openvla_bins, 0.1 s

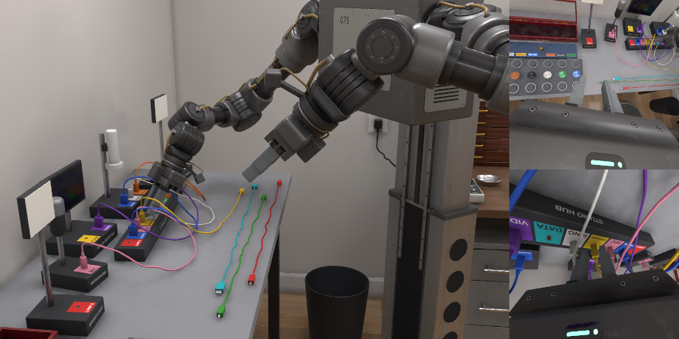R -277 104 1500, -46 88 -5, 56 25 -79, 20. L 2 0 913, -64 60 48, 38 -29 88, 30. Base. Camera 625, -2 -95 -31

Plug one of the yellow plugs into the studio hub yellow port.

135 112 128 127 127 131 46 128 128 128 128 128 128 69 128 128 128
